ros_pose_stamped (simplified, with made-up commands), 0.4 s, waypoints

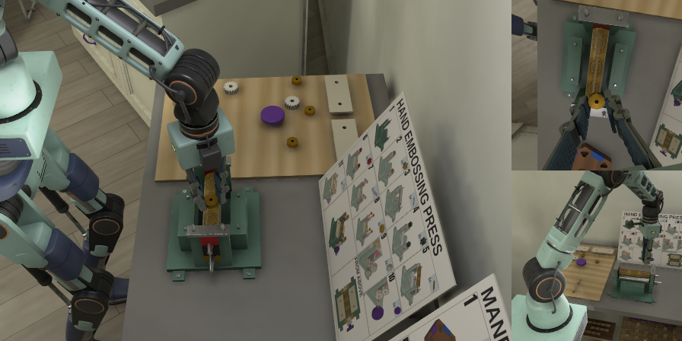R 474 -276 182, 0 0 -100, 92 39 1, 25. Base. Camera 575 -966 1046, -1 65 -76, 100 -2 -3
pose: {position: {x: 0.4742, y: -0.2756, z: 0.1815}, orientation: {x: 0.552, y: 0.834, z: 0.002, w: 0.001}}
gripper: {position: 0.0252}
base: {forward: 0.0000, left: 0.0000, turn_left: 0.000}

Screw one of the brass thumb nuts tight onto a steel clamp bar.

pose: {position: {x: 0.4418, y: -0.3122, z: 0.1773}, orientation: {x: 0.432, y: 0.902, z: -0.001, w: 0.000}}
gripper: {position: 0.0153}
base: {forward: 0.0000, left: -0.0003, turn_left: 0.000}
